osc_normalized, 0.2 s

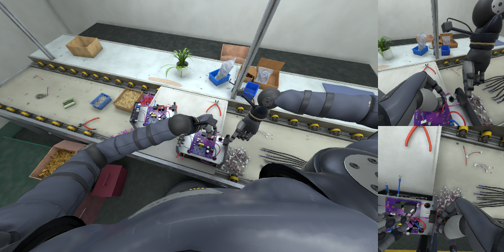R 301 -259 206, -44 72 -54, 24 -49 -84, 0, tips 15 38 124, 16 56 126, 6 44 74, -10 40 66, -21 39 60. L 348 -188 223, -32 -47 -82, -86 50 5, 0, tips 15 -41 124, 16 -56 125, 7 -45 63, -10 -42 56, -22 -41 51. Base. Head -13 60. Camera 116 -16 730, 49 -11 -86, -23 -97 0

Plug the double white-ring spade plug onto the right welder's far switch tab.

[0.003, 0.004, 0.005, 0.000, 0.000, 0.000, 1.00, 0.000, 0.000, 0.000, 0.000, 0.000, 0.000, 0.000, 0.000, 0.000, 0.000, 0.000, 0.000, 0.000, 0.000, 0.000, 0.003, -0.028, -0.029, 0.171, -0.126, -0.073, 1.00, 0.000, 0.000, 0.000, 0.000, 0.000, 0.000, 0.000, 0.000, 0.000, 0.000, 0.000, 0.000, 0.000, 0.000, 0.000, 0.000, 0.000, 0.000, 0.000, 0.000]
